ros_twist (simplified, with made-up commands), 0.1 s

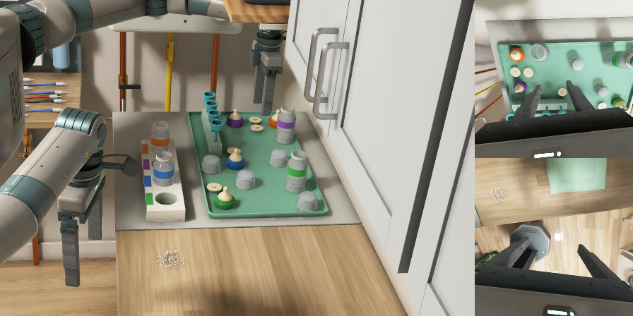R 375 -281 183, 0 0 -100, 0 -100 0, 128. L 632 516 138, -1 -2 -100, 38 -92 1, 65. Base. Camera 715 -1343 1052, -6 86 -51, 99 12 8

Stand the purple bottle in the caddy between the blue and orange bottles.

right_twist: {linear: {x: 0.000, y: 0.000, z: 0.000}, angular: {x: 0.00, y: 0.00, z: 0.00}}
right_gripper: {position: 0.128}
left_twist: {linear: {x: 0.143, y: 0.115, z: -0.016}, angular: {x: 0.02, y: 0.00, z: 0.13}}
left_gripper: {position: 0.065}
cmd_vel: {linear: {x: 0.000, y: 0.000}, angular: {z: 0.00}}
